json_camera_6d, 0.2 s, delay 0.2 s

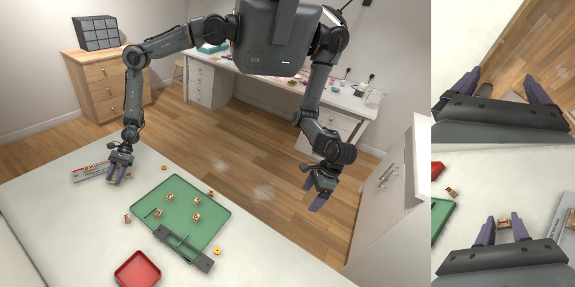R -455 159 932, -27 93 -23, -96 -24 16, 36. L 347 198 770, -21 81 55, 14 -53 83, 94. Base. Camera 1580, 10 -77 -63
{"right": {"position": [-0.455, 0.159, 0.932], "rotation": [-0.092, -0.263, -0.960, -0.958, -0.240, 0.157], "gripper": 0.036}, "left": {"position": [0.347, 0.198, 0.770], "rotation": [-0.968, -0.250, 0.001, 0.139, -0.533, 0.835], "gripper": 0.094}, "base": [0.000, 0.000, 0.000]}

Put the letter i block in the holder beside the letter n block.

{"right": {"position": [-0.455, 0.161, 0.934], "rotation": [-0.087, -0.257, -0.962, -0.957, -0.247, 0.153], "gripper": 0.022}, "left": {"position": [0.347, 0.198, 0.770], "rotation": [-0.968, -0.250, 0.001, 0.139, -0.533, 0.835], "gripper": 0.094}, "base": [0.000, 0.000, 0.000]}
